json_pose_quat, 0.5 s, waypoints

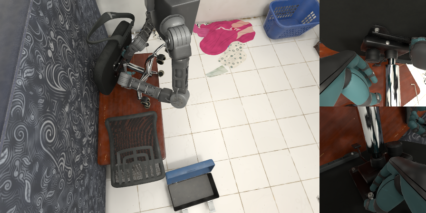R 284 -96 688, 28 -85 -45, 50 52 -69, 10, tips 16 29 124, 15 65 125, 7 43 74, -10 40 66. L 288 93 667, -69 -38 -62, -73 42 55, 22, tips 15 -29 124, 21 -66 126, 4 -66 125, -12 -66 122. Base. Camera 322 795 1839, -12 -32 -94, -95 32 1
{"right": {"position": [0.284, -0.096, 0.688], "rotation": [0.256, 0.161, 0.835, -0.460], "gripper": 0.010, "thumb": [0.016, 0.029, 0.124], "index": [0.015, 0.065, 0.125], "middle": [0.007, 0.043, 0.074], "ring": [-0.010, 0.040, 0.066]}, "left": {"position": [0.288, 0.093, 0.667], "rotation": [0.431, 0.536, -0.723, -0.058], "gripper": 0.022, "thumb": [0.015, -0.029, 0.124], "index": [0.021, -0.066, 0.126], "middle": [0.004, -0.066, 0.125], "ring": [-0.012, -0.066, 0.122]}, "base": [0.000, 0.000, 0.000]}

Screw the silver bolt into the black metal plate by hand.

{"right": {"position": [0.284, -0.095, 0.688], "gripper": 0.004, "thumb": [0.015, 0.033, 0.124], "index": [0.015, 0.061, 0.125], "middle": [0.006, 0.043, 0.074]}, "left": {"thumb": [0.015, -0.028, 0.124], "middle": [0.004, -0.066, 0.124]}}
